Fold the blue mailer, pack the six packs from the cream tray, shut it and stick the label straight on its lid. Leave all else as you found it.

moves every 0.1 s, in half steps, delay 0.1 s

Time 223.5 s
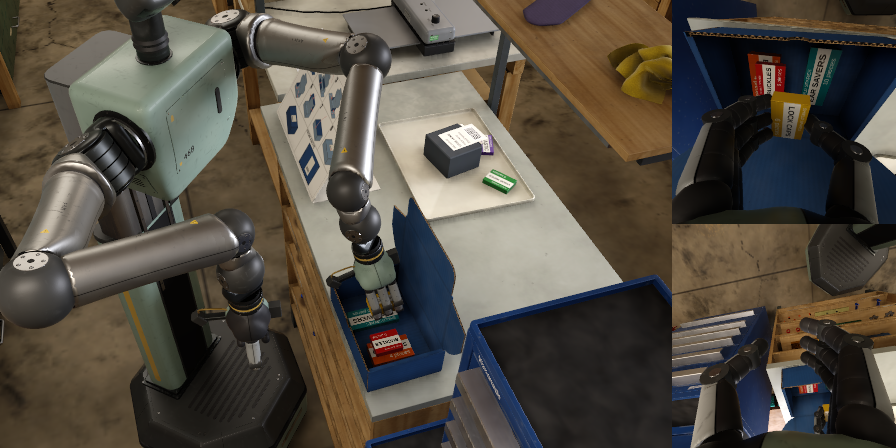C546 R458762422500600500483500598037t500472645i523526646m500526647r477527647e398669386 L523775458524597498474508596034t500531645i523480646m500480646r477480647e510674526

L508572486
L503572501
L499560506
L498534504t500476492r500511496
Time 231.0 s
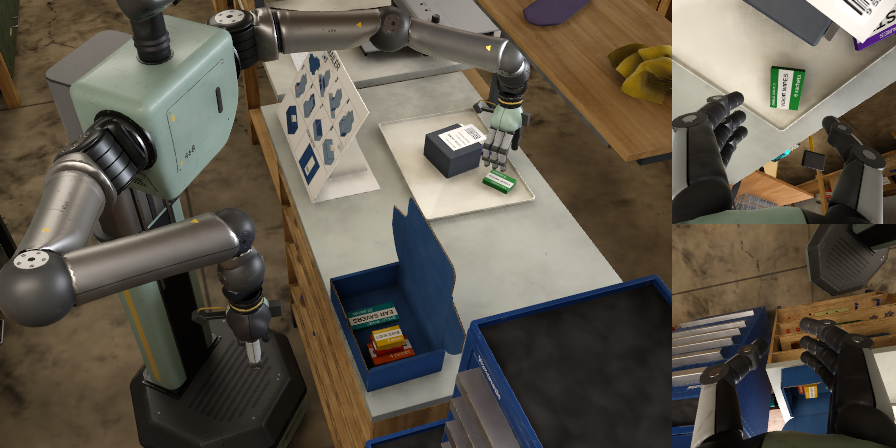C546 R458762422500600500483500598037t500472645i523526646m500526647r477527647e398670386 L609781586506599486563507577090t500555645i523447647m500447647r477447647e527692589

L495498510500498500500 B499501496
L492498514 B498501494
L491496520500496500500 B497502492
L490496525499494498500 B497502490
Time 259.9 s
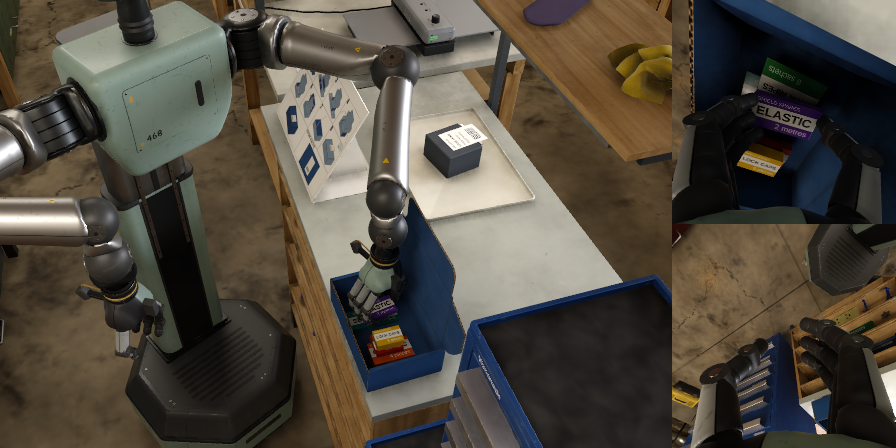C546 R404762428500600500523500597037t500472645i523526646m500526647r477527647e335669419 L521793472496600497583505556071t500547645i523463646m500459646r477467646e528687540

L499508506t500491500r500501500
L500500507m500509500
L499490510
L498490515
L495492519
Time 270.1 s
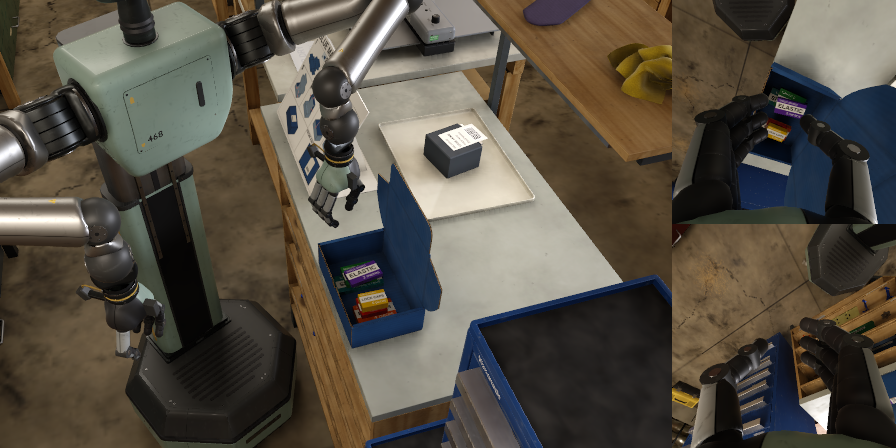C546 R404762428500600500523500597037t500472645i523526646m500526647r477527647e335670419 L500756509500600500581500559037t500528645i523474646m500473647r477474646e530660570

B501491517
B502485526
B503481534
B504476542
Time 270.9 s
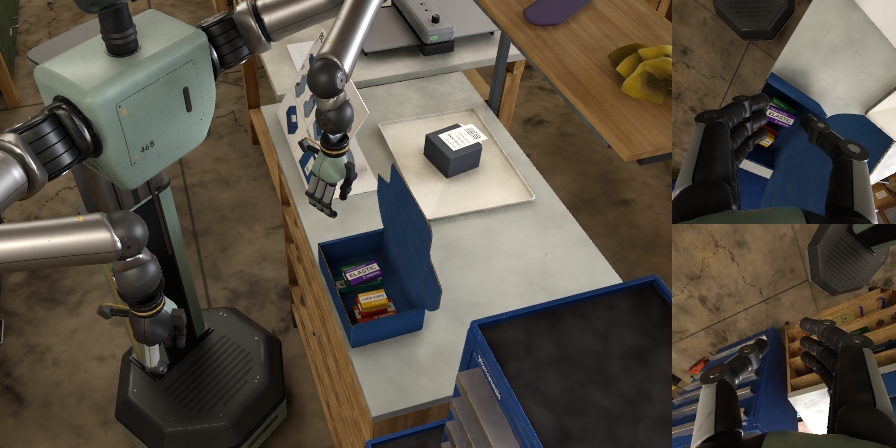C546 R418762420500600500504500600037t500472645i523526646m500526647r477527647e352670398 L497756517500600500568500573037t500528645i523474646m500473647r477474646e515660584

B508460573
B509459576
B509457580
B509456581
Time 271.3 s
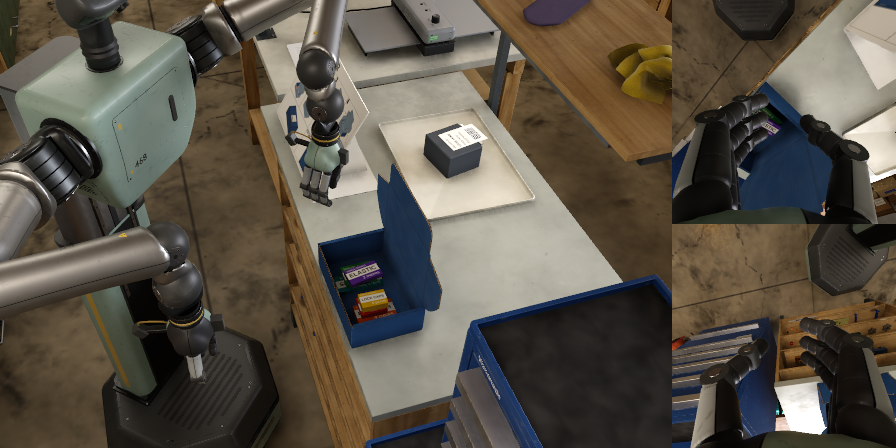C546 R437762414500600500482500598037t500472645i523526646m500526647r477527647e377670378 L492756526500600500550500587037t500528645i523474646m500473647r477474646e495660595

B509455582
B509455582
B508456581
B508457578
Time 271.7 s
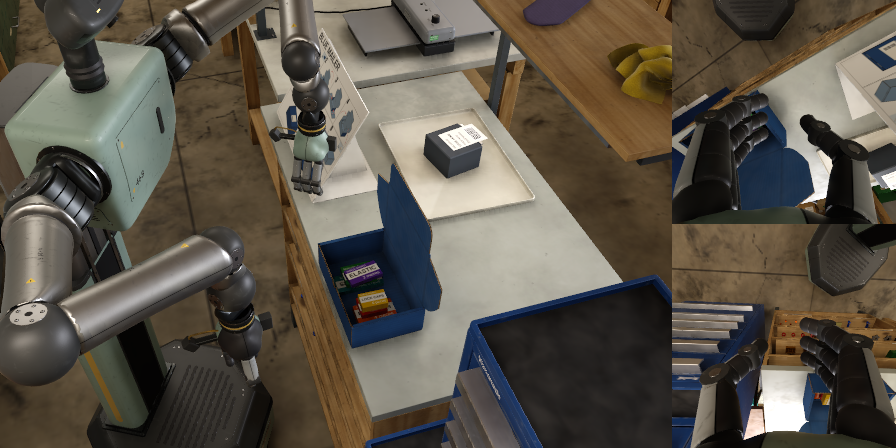C546 R458762413500600500458500591037t500472645i523526646m500526647r477527647e409670363 L484756535500600500527500596037t500528645i523474646m500473647r477474646e470660603

B508459574
B508461571
B507464566
B506468560
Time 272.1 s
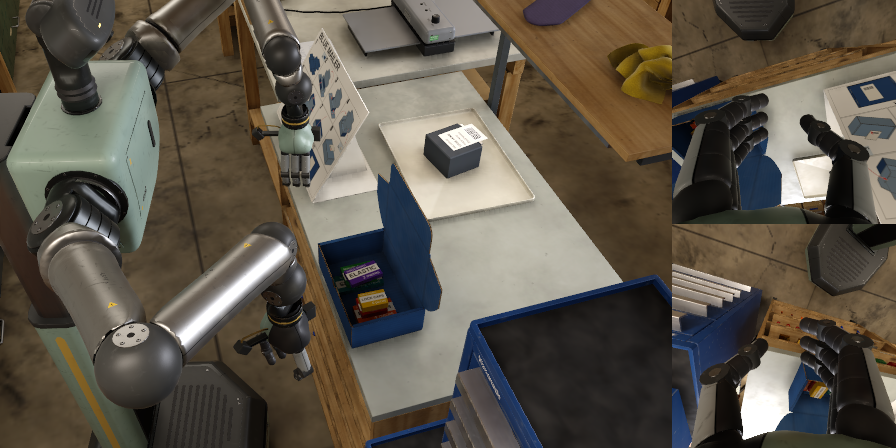C546 R477762416500600500439500579037t500472645i523526646m500526647r477527647e441670357 L475756541500600500505500600037t500528645i523474646m500473647r477474646e446660604

B505471553
B504475547
B503479539
B502483530
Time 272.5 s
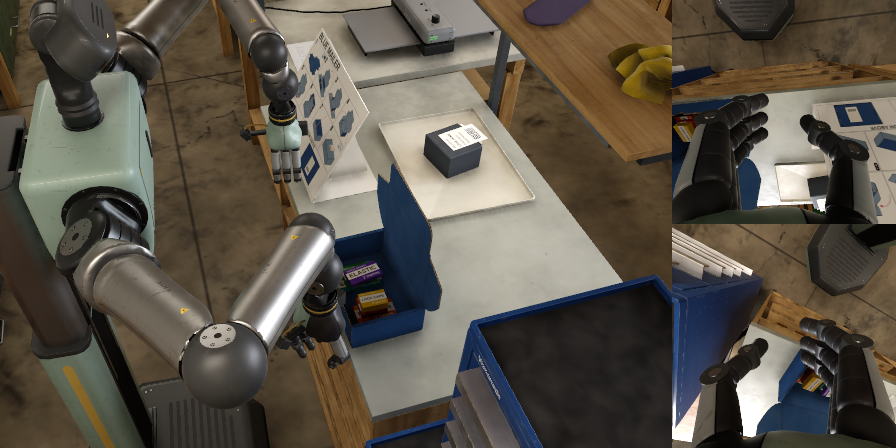C546 R491762421500600500426500568037t500472645i523526646m500526647r477527647e465670357 L468756544500600500488500599037t500528645i523474646m500473647r477474646e429660601

B502488522
B501493513
hold
hold
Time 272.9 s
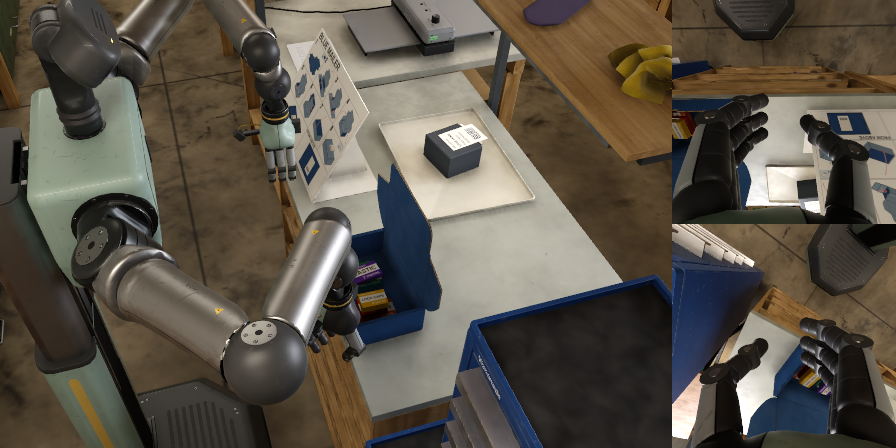C546 R496762424500600500422500562037t500472645i523526646m500526647r477527647e475670358 L464756544500600501481499598037t500528645i523474646m500473647r477474646e422660599

hold
hold
hold
R523480511512486497500t500499500i500501500m500501500 L524478485491520485500
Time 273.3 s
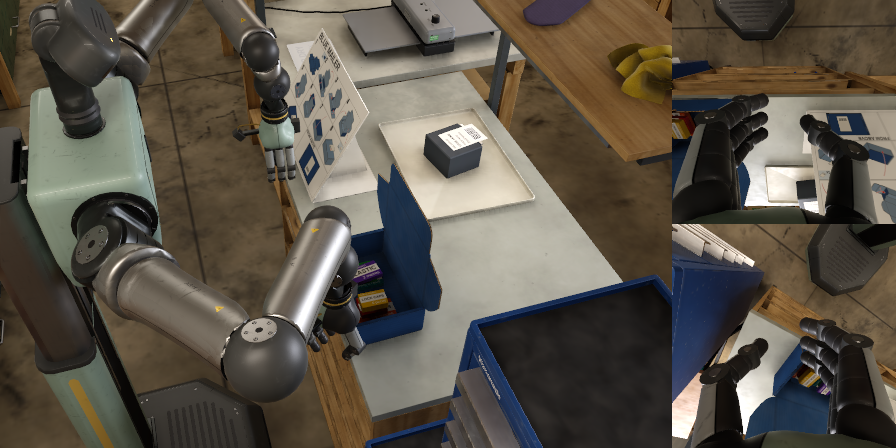C546 R496762424500600500422500562037t500472645i523526646m500526647r477527647e475670358 L464756545500600500481500598037t500528645i523474646m500473647r477474646e421660599

R546462526523470495500t500497500i500503500m500503500r500502500 L549458472480542468500
R554454530526466493500 L557450470476550461500
R554454530526466493500m500502500 L557450470476550461500
R557454531526466493500 L559450471476550461500
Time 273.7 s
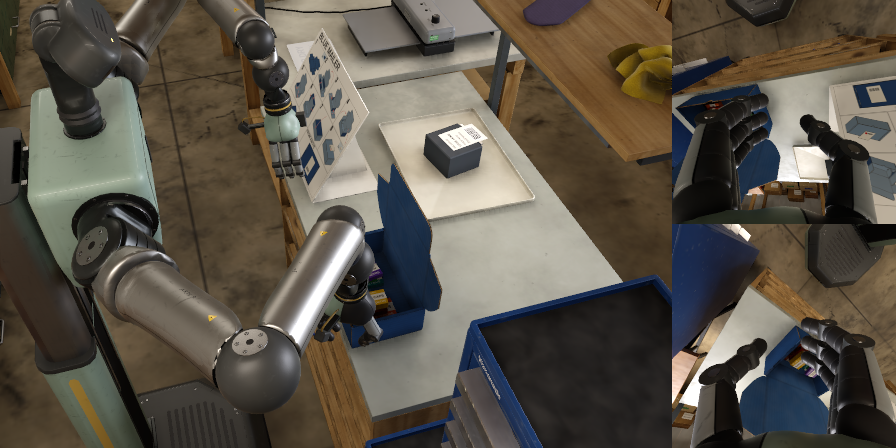C546 R504756429501599513412495548041t500470645i523528646m500528647r477528647e472670355 L473749540517598487507512599037t500528645i523474646m500473647r477474646e414662604

R557458531527466495500 L562452471474550462500e461526524
R558460530529466494500 L562456471474550462500
R558464530528466492500e510492513 L564458475475550459500
R563474534526464493500 L573468481475550459500
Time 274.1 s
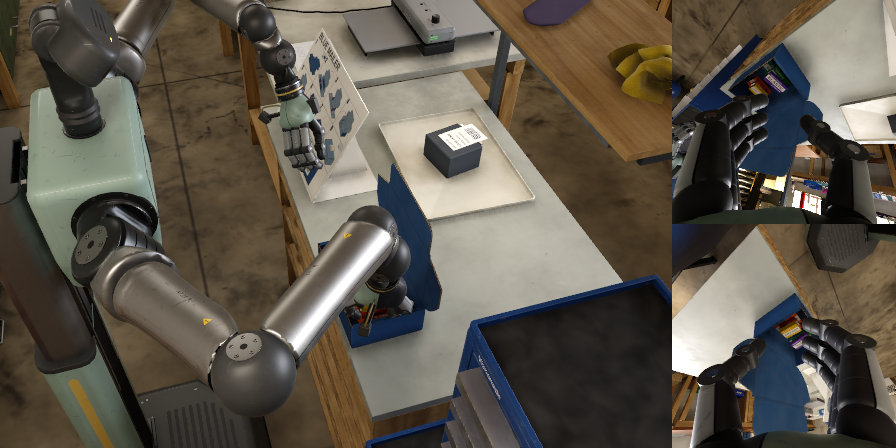C546 R517747436499594533403491522042t500469645i523529646m500529647r477529647e471671354 L487739533533586461547521586037t500528645i523474646m500473647r477474646e406667609

R571484539526466493500 L584480488474550462500
R576498540526466493500 L594492496474550462500
R581506540528466492500 L603498500476550461500
R581508540529466494500 L603502500476550461500e585532467
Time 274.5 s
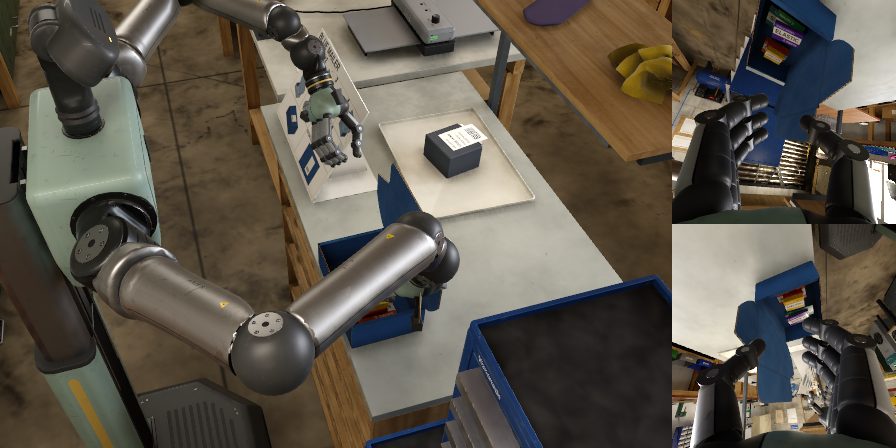C546 R532743445491586550400493494042t500469645i523529646m500529647r477529647e478670362 L506733529534566433581515557037t500528645i523474646m500473647r477474646e411675609

R574506537526468493500 L592502497475546464500e592532455
R544502522516482495500 L556500499485528476500
R511498507
L492494498498500497500
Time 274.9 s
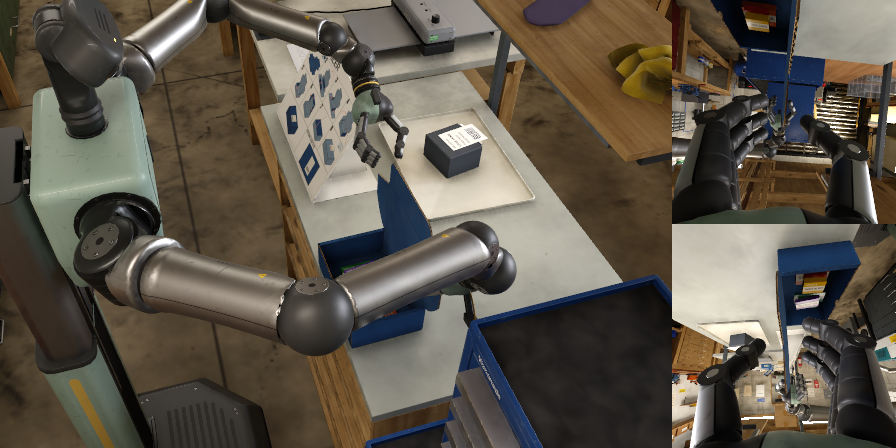C546 R548745452482577561404499472042t500469645i523529646m500529647r477529647e488672375 L525734529524548415596501527037t500528645i523474646m500473647r477474646e427680601

R490492499501500497500
hold
R501502502
hold
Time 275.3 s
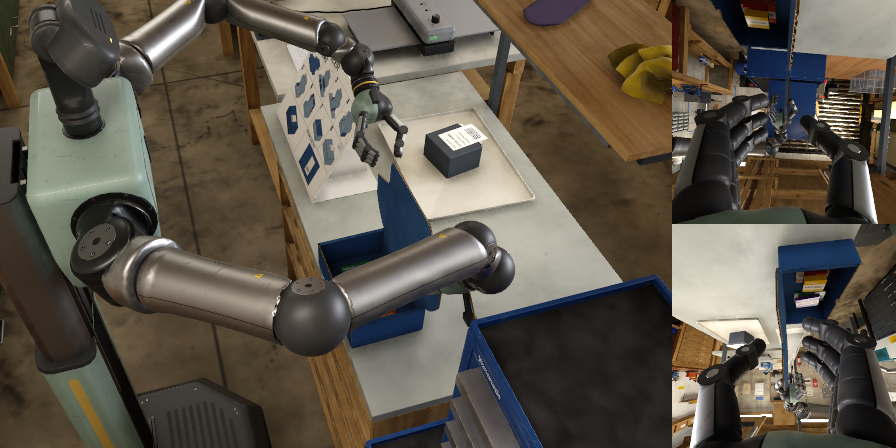C546 R546744452483577562404501472042t500469645i523529646m500529647r477529647e488672375 L524733529524547415596499527037t500528645i523474646m500473647r477474646e427681602

hold
R496496498
R498496497
hold
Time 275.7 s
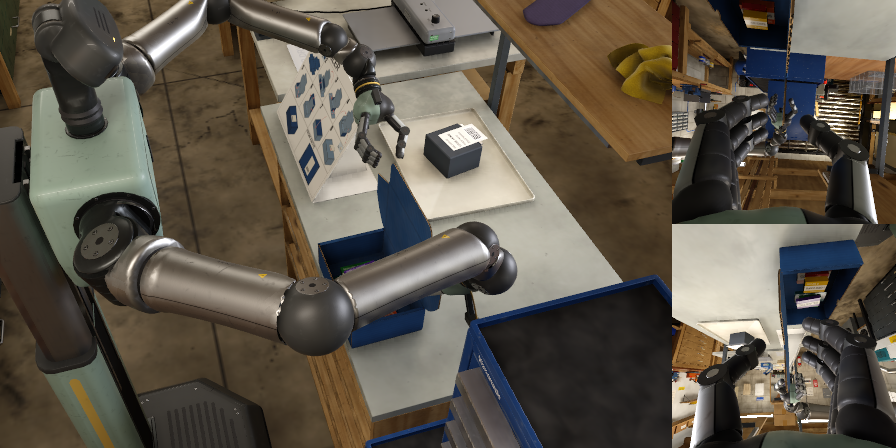C546 R547744452482577562404500472042t500469645i523529646m500529647r477529647e488672375 L525733529524547415596500527037t500528645i523474646m500473647r477474646e427681602

R498500501
hold
hold
L502502485t500497500i500503500m500504500r500503500
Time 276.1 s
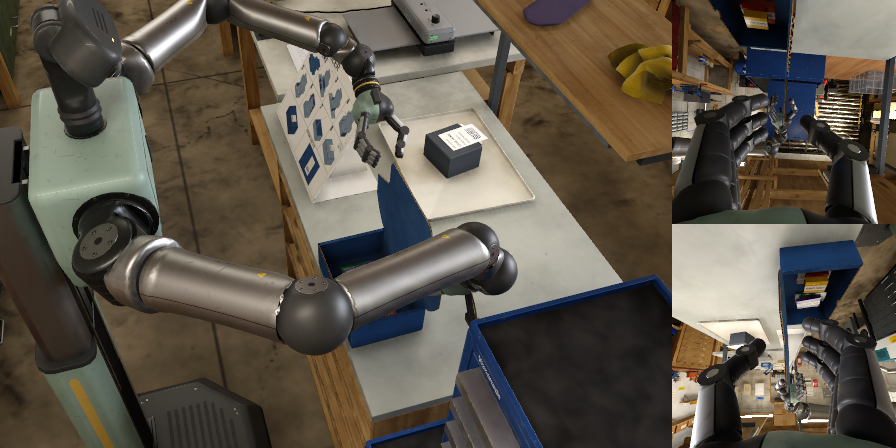C546 R547745452482577562404500472042t500469645i523529646m500529647r477529647e488672375 L525733529524547415596500527037t500528645i523474646m500473647r477474646e427681602

L504506469t500496500i500504500m500505500r500505500
L507510463t500496500i500504500m500505500
L510510463t500496500i500504500m500505500r500505500
L509510464t500496500i500504500m500505500r500504500
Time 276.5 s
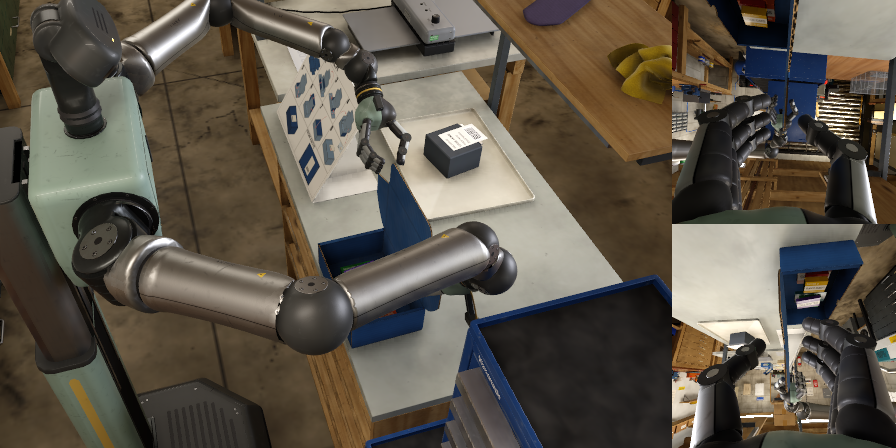C546 R547744452482577562404500472042t500469645i523529646m500529647r477529647e488672375 L526735524524547415596500527030t500525645i523477646m500477647r477478646e430682600

L506508468t500496500i500504500m500505500r500504500
L502504480t500496500i500504500m500505500r500504500
Lt500496500i500504500m500505500r500504500
Lt500496500i500504500m500505500r500504500
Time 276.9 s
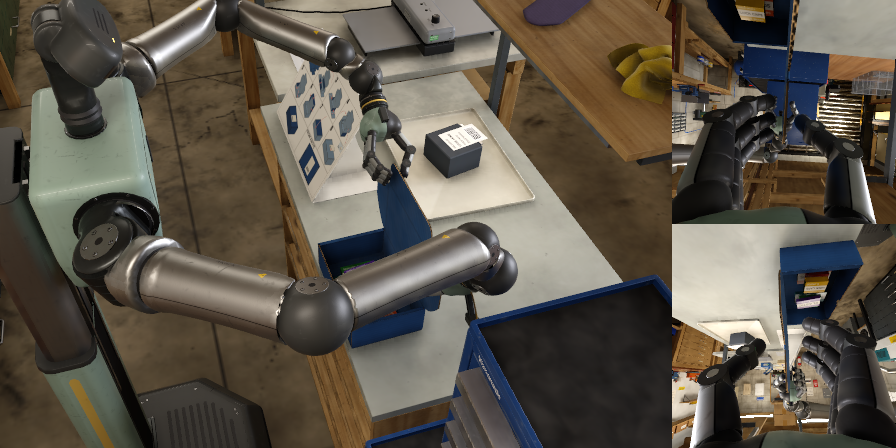C546 R547745452482577562404500472042t500469645i523529646m500529647r477529647e488672375 L528737518524547415596500527020t500521644i523481646m500483647r477482646e433684598

Lt500496500i500504500m500505500r500505500
L498498501t500496500i500504500m500505500r500505500
Lt500496500i500504500m500505500r500505500
Lt500496500i500504500m500505500r500505500
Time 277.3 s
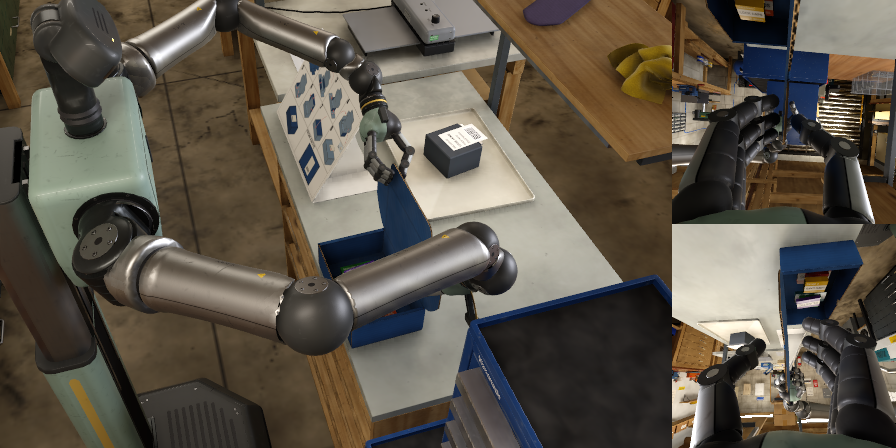C546 R547744452482577562404500472042t500469645i523529646m500529647r477529647e488672375 L528737518524547415596500527010t500517644i523486646m500489647r477487646e433684598

L494498499502500496500t500496500i500504500m500505500r500505500
L481500495508500471500t500496500i500504500m500505499r500505500
L467502492514498442500t500496500i500504500r500505500
L460506492518498430500t500501500i500505500m500501500
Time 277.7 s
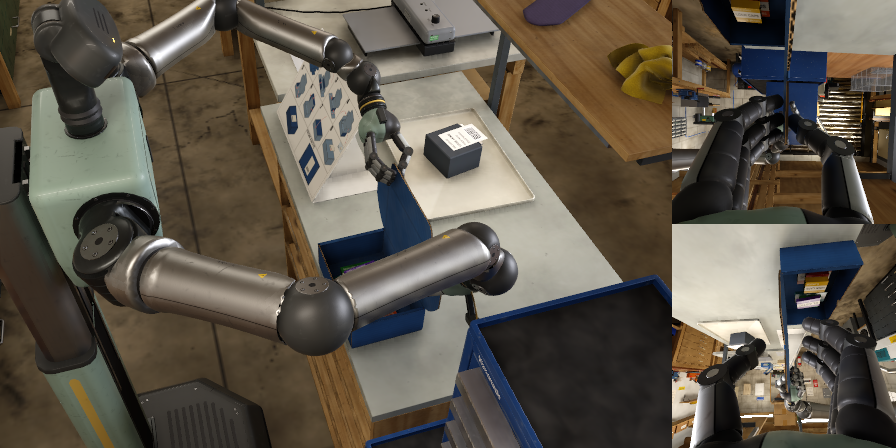C546 R548745452482577562404500472042t500469645i523529646m500529647r477529647e488672375 L527737517528547416596491527001t500513645i523490646m500494647r477493647e431683599

L460510492519500427500t500496498i500502499m500502499r500501499
L464516491520500429500t500487494i500507497m500507497r500505497e457522526
L468522494520498429500t500476488i500512494m500511495r500509495e463528520
Re504506507 L472528496520498429500t500474486i500514493m500511495r500510495e475542513
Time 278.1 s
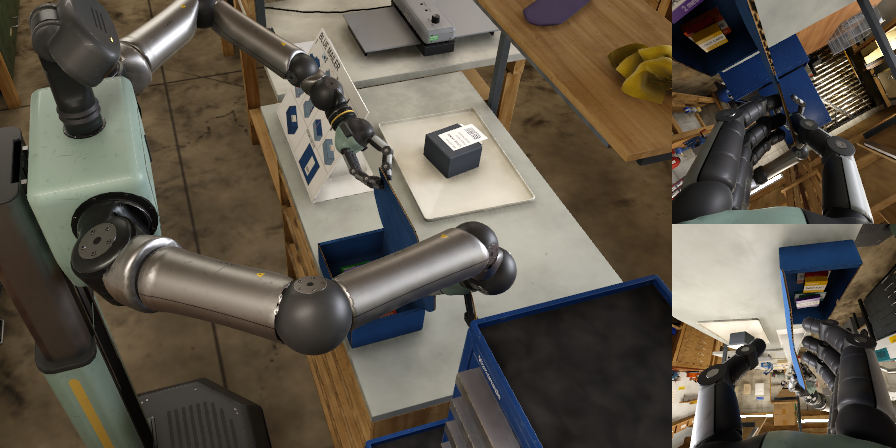C546 R547744452482577562404500472042t500469645i523529646m500529647r477529647e488672375 L520739515551538423577440522001t500515645i523489647m500496646r477497646e419687607

L475532497519498427500t500475487i500515493m500510495r500506497e482554509
L478536499519498427500i500514494
L482538502520498426500
L490540504522498428500
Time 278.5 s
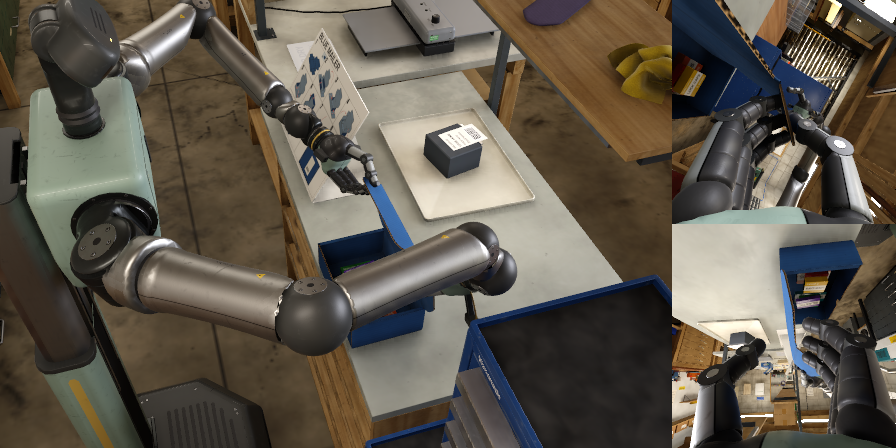C546 R547744452482577562404500472042t500469645i523529646m500529647r477529647e488672376 L515743513566516427534407510000t500513645i523491646m500497646r477502643e414696609

L496540505522498428500
L500540504520500429500i500511495r500505498e536572466
L503538505519500432500e540566462
L502526503512498458500
